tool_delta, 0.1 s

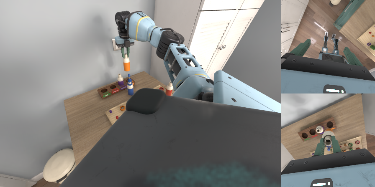R -105 260 691, -7 99 15, 88 -1 47, 23. L -319 148 -52, 0 100 0, 50 0 87, 110. Base. Head -60 42. Camera 1422, 0 67 74, 100 0 0

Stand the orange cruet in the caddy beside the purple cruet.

R516509550499501502477 L500500500 B500500500
